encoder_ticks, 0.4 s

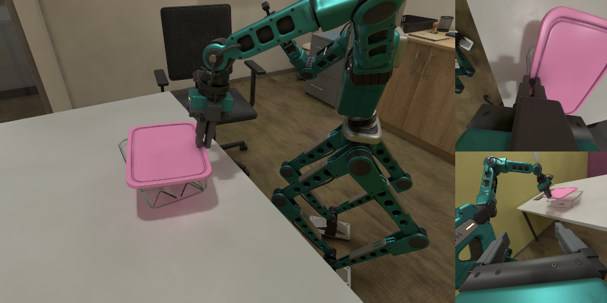R joints 38 27 -13 116 -66 81 -25, 363 -55 220, -18 97 -15, 97 15 -18, 94. L joints -10 133 -14 98 127 -53 121, 413 509 114, 18 11 -98, 83 52 21, 11. Torso joints 19. Camera 161 1083 498, 26 -79 -55, -95 -31 -1
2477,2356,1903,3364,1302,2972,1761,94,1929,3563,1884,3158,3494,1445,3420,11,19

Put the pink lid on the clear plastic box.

2478,2356,1903,3363,1303,2972,1762,94,1792,3580,2053,3097,3473,1376,3651,0,19
